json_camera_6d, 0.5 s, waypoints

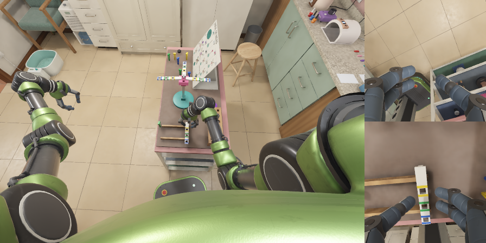R 37 19 923, -1 48 88, 100 4 -1, 30, tips 0 -24 145, 12 23 147, -12 23 147. L -608 -98 854, 2 50 87, 56 -72 40, 31, tips 0 25 145, 12 -24 147, -12 -24 147. Base. Camera 935, 0 -44 -90
{"right": {"position": [0.037, 0.019, 0.923], "rotation": [0.038, -0.878, 0.477, 0.999, 0.037, -0.010], "gripper": 0.030, "thumb": [0.000, -0.024, 0.145], "index": [0.012, 0.023, 0.147], "middle": [-0.012, 0.023, 0.147]}, "left": {"position": [-0.608, -0.098, 0.854], "rotation": [-0.827, -0.479, 0.294, 0.562, -0.722, 0.404], "gripper": 0.031, "thumb": [0.000, 0.025, 0.145], "index": [0.012, -0.024, 0.147], "middle": [-0.012, -0.024, 0.147]}, "base": [0.000, 0.000, 0.000]}

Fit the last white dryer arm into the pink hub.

{"right": {"position": [0.030, 0.046, 0.959], "rotation": [0.019, -0.899, 0.437, 1.000, 0.017, -0.009], "gripper": 0.030, "thumb": [0.000, -0.022, 0.145], "index": [0.012, 0.021, 0.147], "middle": [-0.012, 0.021, 0.146]}, "left": {"position": [-0.608, -0.099, 0.855], "rotation": [-0.827, -0.479, 0.294, 0.562, -0.721, 0.405], "gripper": 0.031, "thumb": [0.000, 0.024, 0.146], "index": [0.012, -0.023, 0.147], "middle": [-0.012, -0.023, 0.147]}, "base": [0.000, 0.000, 0.000]}
